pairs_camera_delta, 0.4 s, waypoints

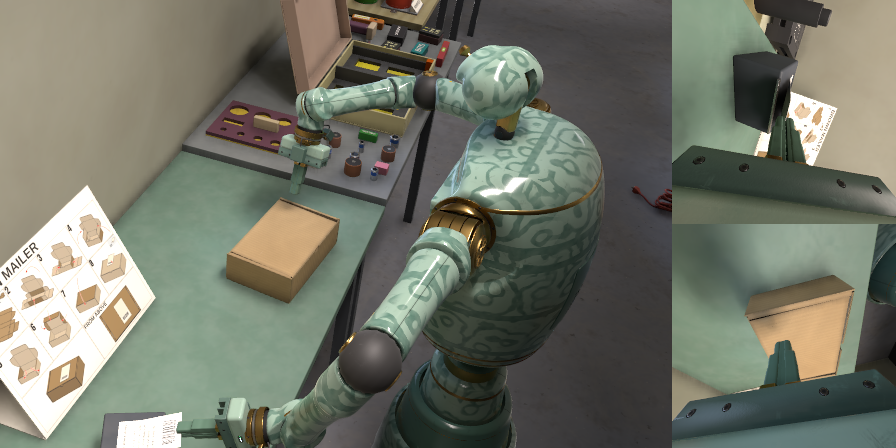R -98 -85 2022, -24 92 32, 90 33 -28, 0. L -267 363 1478, -98 7 16, -15 -77 -62, 0. Base. Camera 2115, 11 -79 -61

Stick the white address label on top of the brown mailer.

R: position x=+0 y=+0 z=+0 | L: position x=+21 y=-75 z=-5 rotation rx=-0.4 ry=+2.2 rz=+0.6 grip=+1 | base forward=+0 left=+0 turn_left=+0.0
